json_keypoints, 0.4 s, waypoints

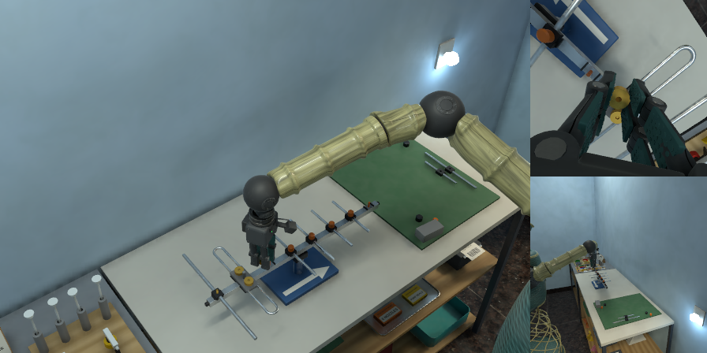R 767 184 1000, 0 -1 -100, -31 95 -1, 19. Base. Camera 51 966 2231, 50 -55 -67, -74 -67 0
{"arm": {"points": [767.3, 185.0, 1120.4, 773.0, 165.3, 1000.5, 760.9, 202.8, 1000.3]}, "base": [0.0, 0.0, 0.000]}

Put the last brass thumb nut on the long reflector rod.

{"arm": {"points": [800.3, 289.8, 1119.9, 806.2, 281.0, 1000.0, 795.2, 297.7, 999.9]}}
